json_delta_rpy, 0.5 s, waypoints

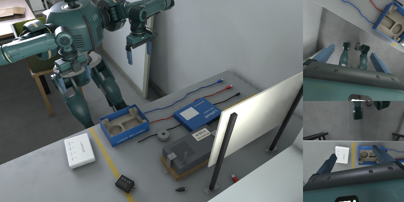R 353 -221 245, 0 0 -100, 0 100 0, 110. L 405 95 251, 0 0 -100, 0 -100 0, 110. Base. Camera 1149 -558 855, -53 52 -67, 71 71 -1

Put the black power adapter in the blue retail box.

{"right": {"position": {"x": 1.0, "y": 0.8, "z": -0.2}, "rotation": {"roll": -0.1, "pitch": 0.1, "yaw": 0.0}}, "left": {"position": {"x": 1.0, "y": 0.8, "z": -0.6}, "rotation": {"roll": -0.1, "pitch": 0.1, "yaw": 0.0}}, "base": {"forward": 71.8, "left": 52.1, "turn_left": -7.6}}
